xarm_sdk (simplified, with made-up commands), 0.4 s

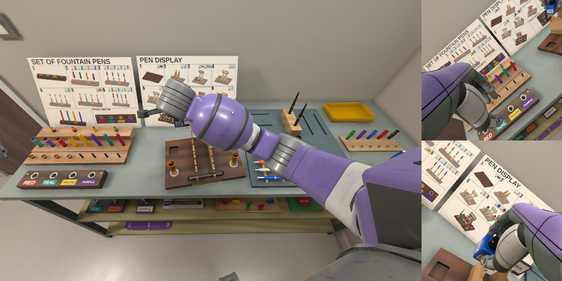R 545 -79 194, 18 -4 -98, 96 -20 18, 30, tips 15 24 124, 23 69 125, 6 69 125, -10 43 56. L 472 366 267, 0 0 -100, -86 50 0, 28, tips 15 -25 124, 24 -68 125, 6 -68 125, -10 -40 66. Base. Head -21 50. Camera 100 -27 590, 60 -23 -77, -36 -93 0
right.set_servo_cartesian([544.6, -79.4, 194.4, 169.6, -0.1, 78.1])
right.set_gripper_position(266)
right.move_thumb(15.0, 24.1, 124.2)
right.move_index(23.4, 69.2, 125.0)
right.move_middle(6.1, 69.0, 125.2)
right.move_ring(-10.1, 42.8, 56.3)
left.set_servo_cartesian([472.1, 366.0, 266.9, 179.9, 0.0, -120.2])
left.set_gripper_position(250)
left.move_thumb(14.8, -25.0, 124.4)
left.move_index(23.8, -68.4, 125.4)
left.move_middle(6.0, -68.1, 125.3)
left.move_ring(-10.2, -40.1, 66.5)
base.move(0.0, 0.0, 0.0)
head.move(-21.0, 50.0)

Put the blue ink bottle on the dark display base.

right.set_servo_cartesian([551.6, -34.6, 102.2, 169.4, -0.5, 78.4])
right.set_gripper_position(135)
right.move_thumb(16.7, 49.4, 116.2)
right.move_index(22.7, 57.2, 121.4)
right.move_middle(6.0, 56.0, 121.0)
right.move_ring(-10.1, 42.0, 56.8)
left.set_servo_cartesian([472.2, 365.6, 266.6, 180.0, -0.1, -120.2])
left.move_thumb(14.9, -24.9, 124.4)
left.move_index(23.8, -68.3, 124.6)
left.move_middle(6.0, -68.2, 125.4)
left.move_ring(-10.2, -40.1, 66.6)
head.move(-21.0, 49.9)
